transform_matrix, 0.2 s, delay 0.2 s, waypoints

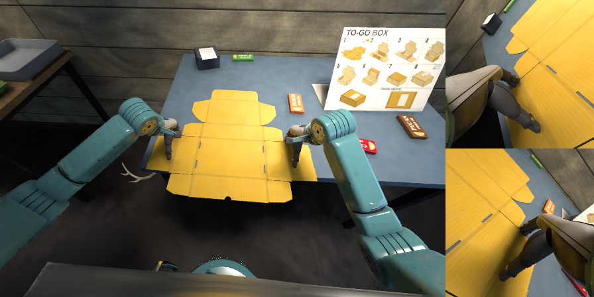R 522 -208 822, -13 1 -99, 99 0 -13, 96, tips 15 -12 123, 21 106 124, 4 100 126. L 522 208 823, -13 0 -99, -99 0 13, 96, tips 15 12 123, 21 -106 124, 5 -101 126. Base. Head 4 54. Camera 151 5 1325, 59 4 -81, 7 -100 0
right matrix: 0.003 0.991 -0.135 0.522 1.000 -0.002 0.007 -0.208 0.006 -0.135 -0.991 0.822; gripper: 0.096; thumb: 0.015 -0.012 0.123; index: 0.021 0.106 0.124; middle: 0.004 0.100 0.126
left matrix: -0.001 -0.991 -0.133 0.522 -1.000 0.002 -0.004 0.208 0.004 0.133 -0.991 0.823; gripper: 0.096; thumb: 0.015 0.012 0.123; index: 0.021 -0.106 0.124; middle: 0.005 -0.101 0.126
base: 0.000 0.000 0.000
head: 0.070 0.942

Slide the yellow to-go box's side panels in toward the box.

right matrix: 0.003 0.988 -0.155 0.520 1.000 -0.002 0.007 -0.208 0.006 -0.155 -0.988 0.817; middle: 0.004 0.108 0.126
left matrix: -0.004 -0.988 -0.153 0.521 -1.000 0.005 -0.004 0.209 0.004 0.153 -0.988 0.818; middle: 0.004 -0.105 0.126
head: 0.072 0.942
